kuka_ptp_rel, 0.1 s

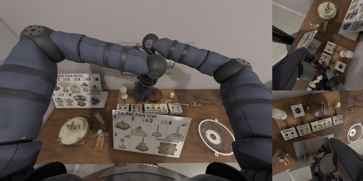R joints 90 22 -83 88 107 -101 122, 458 -14 344, -57 53 -63, 26 -61 -75, 16, tips 16 25 125, 15 69 126, 7 44 68, -10 41 60, -22 40 54. L joints 107 8 -98 109 95 -93 -111, 439 -16 346, 67 -14 -73, 57 -52 63, 0, tips 15 -37 124, 17 -59 126, 7 -45 63, -10 -42 56, -22 -42 51. Torso joints 807. Base. Head 0 50. Camera 127 0 715, 64 0 -77, 0 -100 0

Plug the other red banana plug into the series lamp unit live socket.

R: PTP_REL {A1 0.08, A2 -0.12, A3 0.04, A4 -0.33, A5 0.02, A6 -0.13, A7 -0.17}
R: GRIP(14.5)
R: SET_index({index_x 0.2, index_y -1.2, index_z 0.0})
R: SET_middle({middle_x -1.0, middle_y -0.5, middle_z 0.8})
